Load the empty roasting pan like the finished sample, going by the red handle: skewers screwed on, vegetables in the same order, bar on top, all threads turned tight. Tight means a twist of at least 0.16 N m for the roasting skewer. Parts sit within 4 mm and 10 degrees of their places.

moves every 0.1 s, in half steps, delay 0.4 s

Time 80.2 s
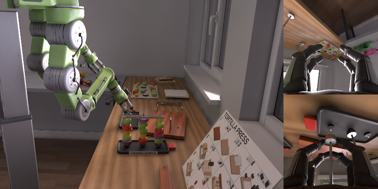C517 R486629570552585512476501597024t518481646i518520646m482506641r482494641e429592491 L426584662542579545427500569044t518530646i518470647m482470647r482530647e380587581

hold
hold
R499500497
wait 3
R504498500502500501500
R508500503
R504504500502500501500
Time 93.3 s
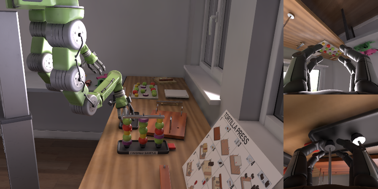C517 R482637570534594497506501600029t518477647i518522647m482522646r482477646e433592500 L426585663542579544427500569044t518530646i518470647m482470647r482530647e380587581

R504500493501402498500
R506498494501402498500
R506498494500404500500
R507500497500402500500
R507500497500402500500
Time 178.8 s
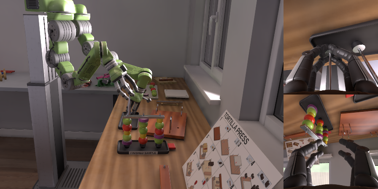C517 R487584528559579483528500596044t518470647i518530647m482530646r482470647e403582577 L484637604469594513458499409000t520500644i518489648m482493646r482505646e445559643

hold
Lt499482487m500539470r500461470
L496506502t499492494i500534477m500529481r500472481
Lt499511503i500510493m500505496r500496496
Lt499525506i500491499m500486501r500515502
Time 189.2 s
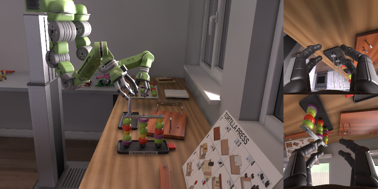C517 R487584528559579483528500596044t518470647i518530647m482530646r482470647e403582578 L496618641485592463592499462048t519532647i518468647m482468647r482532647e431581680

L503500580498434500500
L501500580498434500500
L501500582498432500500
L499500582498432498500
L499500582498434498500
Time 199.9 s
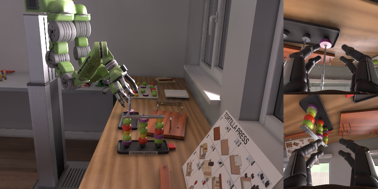C517 R487584528559579483528500596044t518470647i518530647m482530646r482470647e403582578 L473620613552585508482501598056t519536647i518464646m482464646r482535647e402594669

L516500630502470500500
L514500628502470500500
L514502628502470500500
L514502630502472500500
L516500630502472500500
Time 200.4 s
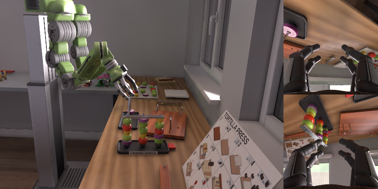C517 R487584528559579483528500596044t518470647i518530647m482530646r482470647e403582577 L474617649547585522456501590057t519536647i518464646m482464646r482536647e395596683

L516500630502470500500
L516500630502470500500
L516502628502472500500
L518506626502474498500
L522510620502476498500
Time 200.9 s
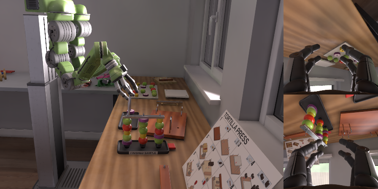C517 R487584528559579483528500596044t518470647i518530647m482530646r482470647e403582577 L478617680540586532437501577057t519536647i518464646m482464646r482536647e389596688

L526516610502480500500
L525518584502488500500
L521516556502494500500
L512510528
hold
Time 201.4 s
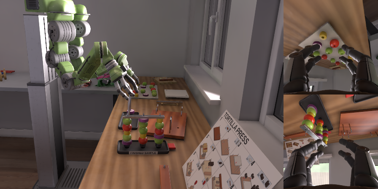C517 R487584528559579483528500596044t518470647i518530647m482530646r482470647e403582577 L484620712532586540421501562057t519536647i518464646m482464646r482536647e393597687

hold
hold
L504512508t500499500
L510526512502500498500i500501500m500501500r500499500
L512540514
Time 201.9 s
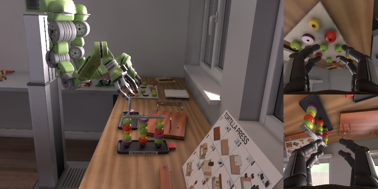C517 R487584528559579483528500596044t518470647i518530647m482530646r482470647e403582578 L487622719531585542420500559057t519536647i518464646m482464646r482536647e396597688

L508548512
L504544506i500501500
L500532502
L496516500
L496504500
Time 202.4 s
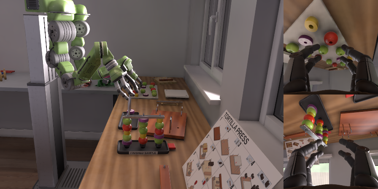C517 R487584528559579483528500596044t518470647i518530647m482530646r482470647e403582578 L490630722531585543420500559055t519535647i518464646m482465646r482535647e396598688

hold
hold
L498502498t500494500i500505500m500505500r500494500
Lt500488500i500511500m500511500r500489500
L496502498500498502500t500489500i500512500m500512500r500489500
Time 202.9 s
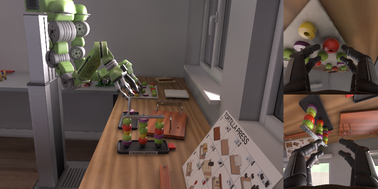C517 R487584528559579483528500596044t518470647i518530647m482530646r482470647e403582578 L490635722532585543420500559055t519535647i518465646m482465646r482535647e395599688

Lt500496499i500505499m500505499r500495499
L498500500500500500500t500495498i500508498m500506498r500494498
hold
Lt500492498i500510498m500506499r500494499
L498496500
L498474500
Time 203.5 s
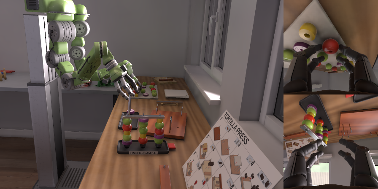C517 R487584528559579483528500596044t518470647i518530647m482530646r482470647e403582578 L490635721531585543419499559040t519527647i518472647m482476646r482524646e395599688

L498450498
L498426488500502500500
L498412472500506500500
L499420442500514500500
L499440414500520500500
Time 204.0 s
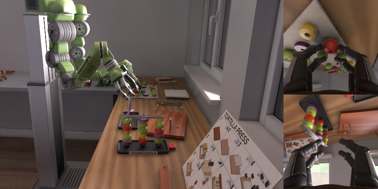C517 R487584528559579483528500596044t518470647i518530647m482530646r482470647e403582578 L490632721531585543419500559038t519526647i518472646m482482645r482518645e396598688

L496456394500524500500
L496462384498524500500
L496466382498526502500
L496466380500528500500
L496468380500528500500
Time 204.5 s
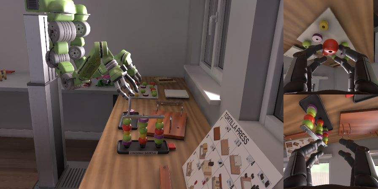C517 R487584528559579483528500596044t518470647i518530647m482530646r482470647e403582578 L489613706536584539427500568037t519526647i518472646m482482645r482518645e399596686

L496466382498526500500
L496466382498526500500
L496466382498528500500
L496466382498528500500
L496466382498526502500
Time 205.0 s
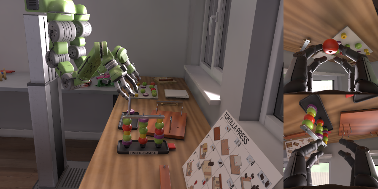C517 R487584528559579483528500596044t518470647i518530647m482530646r482470647e403582578 L489604674544585530445499584037t519526647i518472646m482482645r482518645e403593681

L496466380498526500500
L494466380498528500500
L494466382498528500500
L494466384498524500500
L494474382498520500500
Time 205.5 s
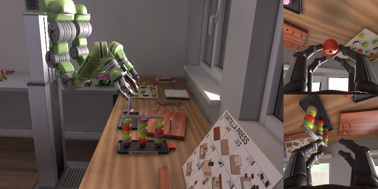C517 R487584528559579483528500596044t518470647i518530647m482530646r482470647e403582578 L488595642550585518467499594037t519526647i518472646m482482645r482518645e411587669

L496482382498516500500
L496490386
L494494394
L495496418
L495498444
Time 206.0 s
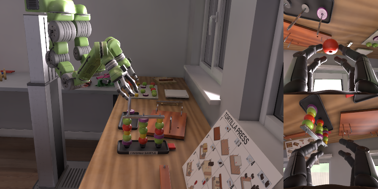C517 R487584528559579483528500596044t518470647i518530647m482530646r482470647e403582578 L487588609552585507487499599037t519526647i518472646m482482645r482518645e418579652

L496498474
L498498496
hold
hold
hold
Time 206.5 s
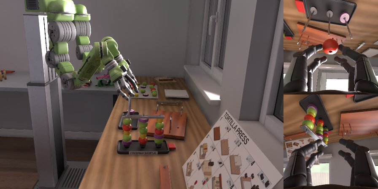C517 R487584528559579483528500596044t518470647i518530647m482530646r482470647e403582578 L486587586552585506489499599037t519526647i518472646m482482645r482518645e420573640

hold
L496510502
L494522504500502498500
L494528506
L494526504
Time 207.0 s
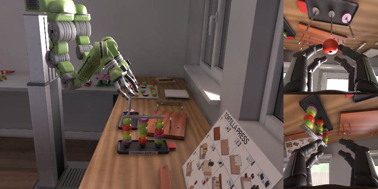C517 R487584528559579483528500596044t518470647i518530647m482530646r482470647e403582578 L487587586552585505490500599037t519526647i518472646m482482645r482518645e420573640

L496532502
L498540502
L498558502
L498572502
L498582502500500500500
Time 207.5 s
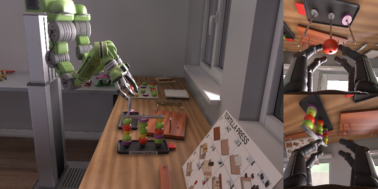C517 R487584528559579483528500596044t518470647i518530647m482530646r482470647e403582578 L486593587553585505491500600037t519526647i518472646m482482645r482518645e418577642

L498586504
L498586504
L498582502
L498568502
L498548502
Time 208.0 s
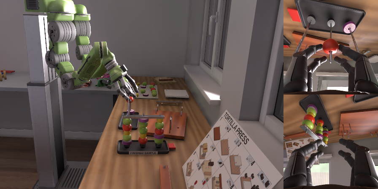C517 R487584528559579483528500596044t518470647i518530647m482530646r482470647e403582578 L486612587553585506490499600037t519526647i518472646m482482645r482518645e415584647

L498524502
hold
hold
hold
hold
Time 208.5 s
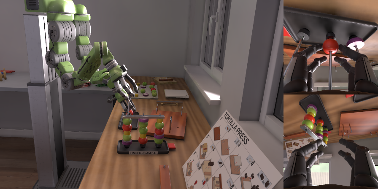C517 R487584528559579483528500596044t518470647i518530647m482530646r482470647e403582578 L486630587553585506490499600037t519526647i518472646m482482645r482518645e414587649

L500500502t500495499i500508498
Lt500498500i500503500
Lt500501500i500499500m500499500r500501500
Lt500501500m500498500r500502500
L498500502t500502500i500498500m500497500r500503500
L498496502t500502500i500498500m500497500r500503500
L498474502t500505500i500494500m500492501r500508501
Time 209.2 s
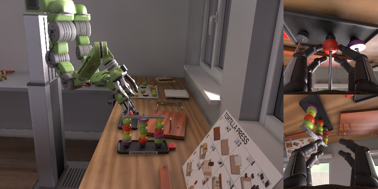C517 R487584528559579483528500596044t518470647i518530647m482530646r482470647e403582578 L486631587553585505490500600040t519527647i518471647m482482645r482518645e414587650

L498448502t500506500i500493500m500489502r500512502
L498418500t500504500i500496500m500489502
L498396500i500500499r500507501
L498382502i500501500m500496500r500504500
L498382506i500501500
L496396520500498500500
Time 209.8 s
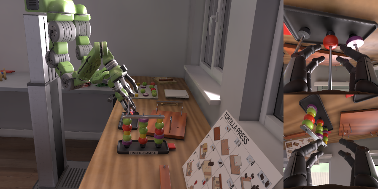C517 R487584528559579483528500596044t518470647i518530647m482530646r482470647e403582578 L486623587553585505491500600052t519533647i518465647m482472646r482528646e414586648

L495418542502496500500
L493448576502492500500
L490474602500490500500
L488492618500490500500
L488498624502488500500
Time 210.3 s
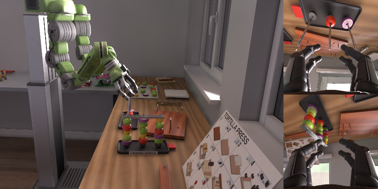C517 R487584528559579483528500596044t518470647i518530647m482530646r482470647e403582578 L485593591553585505490500599052t519534647i518466646m482466646r482534646e417579645

L488500626502488502500
L490500624502488502500
L490502624502488500500e465508573
L488502626502488500500e461506571
L488500626502488500500e461508563
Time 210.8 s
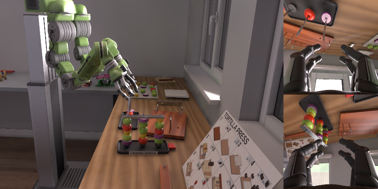C517 R487584528559579483528500596044t518470647i518530647m482530646r482470647e403582578 L483589618553585509482501598052t519534647i518466646m482466646r482534646e412584662

Re504506498 L490502626502488500500e463510555
L492500626502488500500
L492500626502488500500
L492500626504488500500
L490500626502488500500
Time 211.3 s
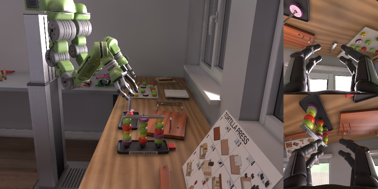C517 R487584528559579483528500596044t518470647i518530647m482530646r482470647e403582578 L481589651551585514473501596052t519534647i518466646m482466646r482534646e402587680

L488500624502488500500
L488500626502488500500
L488502624502488502500
L486500624502488500500
L484502624502488500500
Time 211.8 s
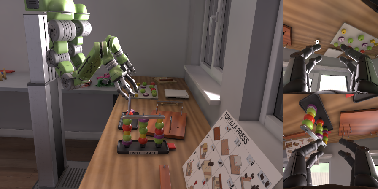C517 R487584528559579483528500596044t518470647i518530647m482530646r482470647e403582578 L479589684550585519463501593052t519534647i518466646m482466646r482534646e394590687

L486506620502490500500
L500524606502490500500
L513548588
L531574563502496500500
L545592545
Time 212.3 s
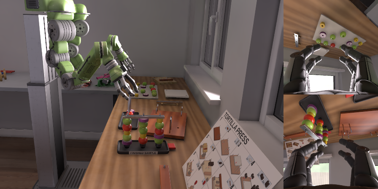C517 R487584528559579483528500596044t518470647i518530647m482530646r482470647e403582578 L476590717547585523455501589052t519534647i518466646m482466646r482534646e394591688

L551598533
L548590527
L538570521
L524550516
L510526508
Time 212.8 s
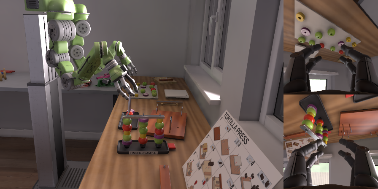C517 R487584529559579483528500596044t518470647i518530647m482530646r482470647e403582578 L483607736546585526451500587052t519534647i518466646m482466646r482534646e397596690

L502508502
hold
hold
hold
hold
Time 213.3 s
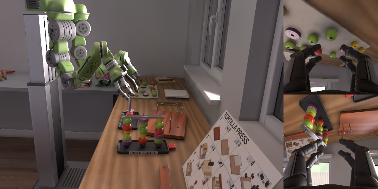C517 R487584529559579483528500596044t518470647i518530647m482530646r482470647e403582578 L491621740546585526451500587052t519534647i518466646m482466646r482534646e399597691

L500500498
hold
L498500500
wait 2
L502514504
L506530506
L506544508498498502500
L504550506
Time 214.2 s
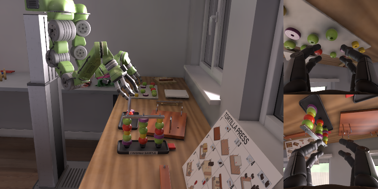C517 R487584528559579483528500596044t518470647i518530647m482530646r482470647e403582578 L491621740546585526451500587052t519534647i518466646m482466646r482534646e399597691

L500544504
L498532500
L498514500
L498504500
hold
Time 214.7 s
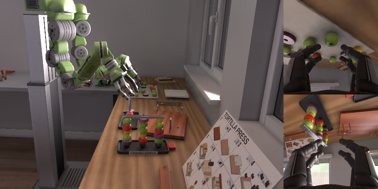C517 R487584529559579483528500596044t518470647i518530647m482530646r482470647e403582578 L493631742545585526450500587052t519534647i518466646m482466646r482534646e398598691

hold
R478498482500510498500 L498502498t500497500i500503500m500502500r500497500
R455498463500522498500 L498504498502500498500t500491500i500508500m500508500r500492500
R431500443498536496500 Lt500488500i500512500m500512500r500488500
R415500429496544496500 Lt500497499i500505499m500505499r500495499
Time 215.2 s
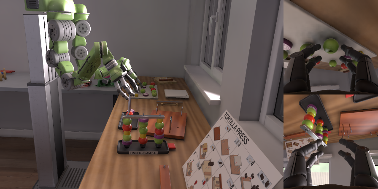C517 R487584528559579483528500596044t518470647i518530647m482530646r482470647e403582578 L493634742545585526450500587052t519534647i518466646m482466646r482534646e398598690

R405500422496550496500 Lt500495498i500509498m500508498r500492498
R401500420498552496500
R401498418496552496500 Lt500492498i500509498m500506499r500494499
R401500418494554496500 L498496500
R405500420494552498500 L498474500
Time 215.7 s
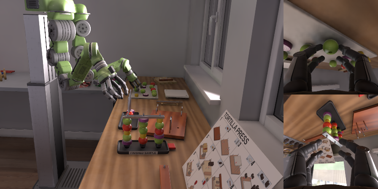C517 R469584512553576463558500582044t518470647i518530647m482530646r482470647e396584581 L493635741546585527450500587038t519527647i518473646m482476646r482524646e397598690

R411500425496548498500 L498450498
R429500443496538498500 L498426488500502500500
R449498461496526500500 L497414470
R474498478498514502500 L495426440500504500500
L495444412500506500500
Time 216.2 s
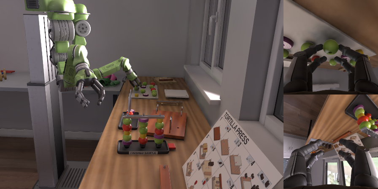C517 R443584490533573440588499547044t518470647i518530647m482530646r482470647e394586581 L493630741546585527450500587036t519526646i518473646m482482645r482518645e398598690

L494460392498506500500
L494468384498508500500
L494470382500508500500
L494472380500508500500
L494472380498508500500
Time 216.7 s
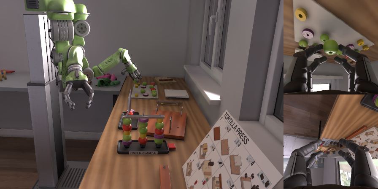C517 R436584485525572435593500536044t518470647i518530647m482530646r482470647e394586580 L492613723547585525454500589036t519526646i518473646m482482644r482518645e397596689

L494472382498508500500
L492472380498508500500
L492472380498508502500
L494472382498510502500
L494470382498510500500
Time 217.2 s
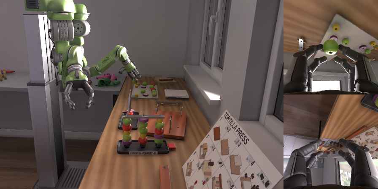C517 R436584485524572435593500536044t518470647i518530647m482530646r482470647e394586580 L490604688549584522460499592036t519526646i518473646m482482644r482518645e397595686

L494470382500508500500
L494472380500508500500
L492472382498508500500
L492470384498508500500
L492470384498508500500
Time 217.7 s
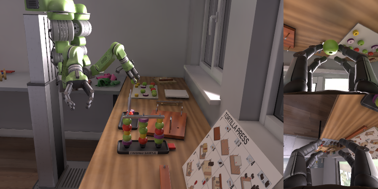C517 R436584485524572435593500536044t518470647i518530647m482530646r482470647e394586580 L489597656550585519467499594036t519526646i518473646m482482644r482518645e405591679

L494472384498508500500
L494474384498508500500
L492476382498508500500
L492484382
L492492384
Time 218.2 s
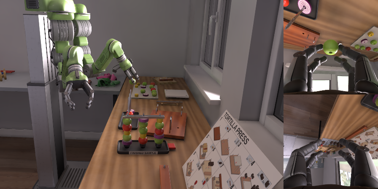C517 R436584485524572435593500536044t518470647i518530647m482530646r482470647e394586580 L488590626551585515473499596036t519526646i518473646m482482644r482518645e414583662

L492496382
L492498382
L494498388
L494498398
L495500422
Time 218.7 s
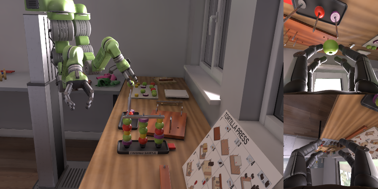C517 R436584485524572435593500536044t518470647i518530647m482530646r482470647e394586580 L486587590551585514475499597036t519526646i518473646m482482644r482518645e419573641

L495500446
L498500474
L500498496
hold
hold
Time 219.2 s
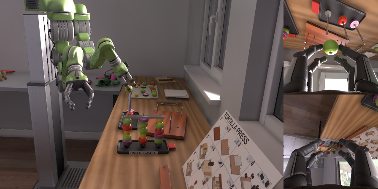C517 R436584485524572435593500536044t518470647i518530647m482530646r482470647e394586580 L485587569551585514475499597036t519526646i518473646m482482645r482518645e421561625

hold
hold
R496498500
L498498504
hold
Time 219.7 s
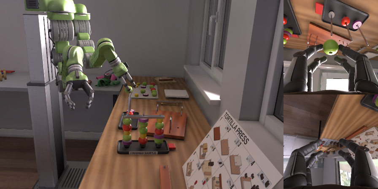C517 R436584485525572435593500536044t518470647i518530647m482530646r482470647e394586580 L485587568551585513476500597036t519526646i518473646m482482645r482518645e421561625

R498498502
hold
hold
L498512504
L498526504
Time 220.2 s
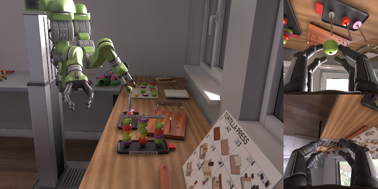C517 R436584484524572435593500536044t518470647i518530647m482530646r482470647e394586580 L485587568551585513476500597036t519526646i518473646m482482645r482518645e421561625

L498532504
L498534504498502500500
L498548502
L498564502
L498582502
L498596502
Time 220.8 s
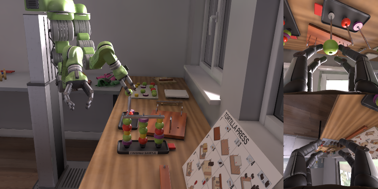C517 R436584484524572435593500536044t518470647i518530647m482530646r482470647e394586580 L485592568551585513476500597036t519526646i518473646m482482645r482518645e421564627

L498598502
L498594502
L498580502
L498558502
L496530502
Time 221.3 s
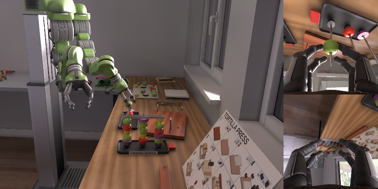C517 R436584484525572435593500536044t518470647i518530647m482530646r482470647e394586580 L485614568551585513476500597036t519526646i518474646m482482645r482518645e419570630

hold
L498498502
hold
hold
hold
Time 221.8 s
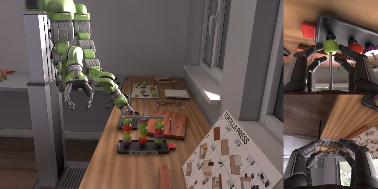C517 R436584484524572435593500536044t518470647i518530647m482530646r482470647e394586580 L485630568551585512477500597036t519526646i518474646m482482645r482518645e419571630

hold
L498496502
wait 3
L498500502t500497499i500505499
Lt500501500i500501500
Li500499500m500499500r500501500
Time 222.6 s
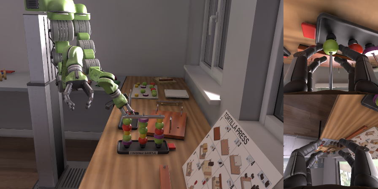C517 R436584484525572435593500536044t518470647i518530647m482530646r482470647e394586580 L485630568551585512477500597036t519526646i518474646m482482645r482518645e419572630

Lt500501500i500498500m500498500r500502500
Lt500502500i500498500m500497500r500503500
L498494502t500503500i500497500m500496500r500504500
L492474500t500506500i500494500m500489501r500511501
L484450500t500504500i500496500m500489502r500511502
L476422498i500498500r500509501
L472398498m500495501r500505501
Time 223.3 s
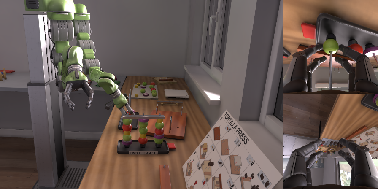C517 R436584484525572435593500536044t518470647i518530647m482530646r482470647e394586580 L485630568551585512477500597042t519529647i518471646m482480645r482520645e419571630

L468386503
L466386517502498500500
L471398545
L477418572502496500500
L484448600502494500500
